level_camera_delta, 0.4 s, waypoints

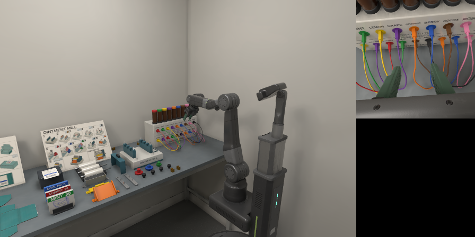R 72 485 1745, -36 82 45, 78 0 62, 49. Base. Camera 732, 0 27 96, 100 1 0

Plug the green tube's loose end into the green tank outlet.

done
